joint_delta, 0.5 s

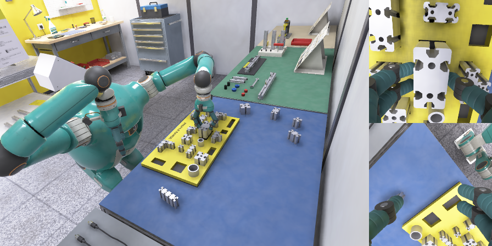R joints 156 89 -74 122 -48 108 112, 357 -218 211, 0 1 -100, -79 62 0, 67, tips 0 -43 146, 12 41 147, -12 41 147. L joints 136 74 -81 113 -71 92 68, 480 168 68, 0 0 -100, 100 0 0, 35, tips 0 27 145, 12 -25 146, -12 -25 146. Torso joints 257. Base. Camera 882 -592 655, -47 69 -55, 86 50 -11

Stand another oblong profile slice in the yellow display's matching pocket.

R500500500500500500500501t500500500i500500500 L489500497506490490502485t500486496i500512497m500511497 B500500500
